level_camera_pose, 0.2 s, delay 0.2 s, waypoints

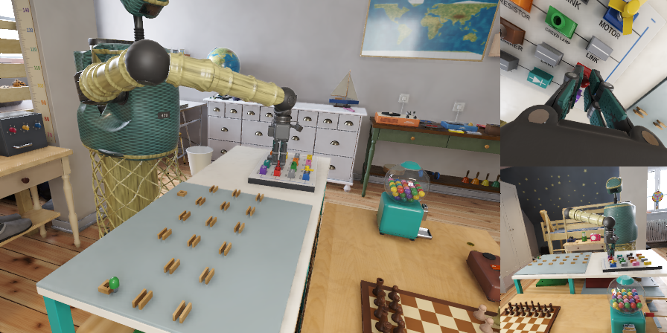R 127 357 1072, -1 100 0, 0 0 -100, 13. Base. Camera 441, 2 34 94, 100 -5 0
R532589518499600500500500400013 B500500500

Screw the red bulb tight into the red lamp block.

R532590518500600501434500425009
